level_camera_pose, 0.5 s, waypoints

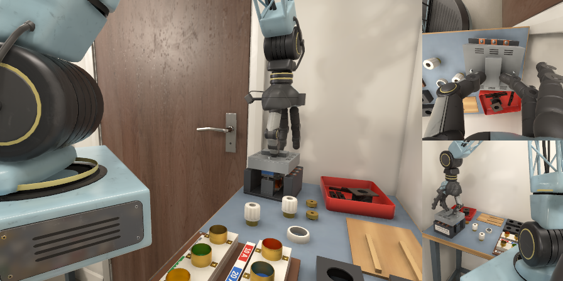R 191 130 651, 0 100 1, 54 -1 84, 27, tips 0 -26 175, 30 99 175, 0 24 177, -30 94 177. Camera 264, 0 17 99, 100 0 0
R548532413500600501554499584027t500500500i500500500m500500500r500500500

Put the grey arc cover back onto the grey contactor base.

R548534413500600501553499585013t500522491m500466484
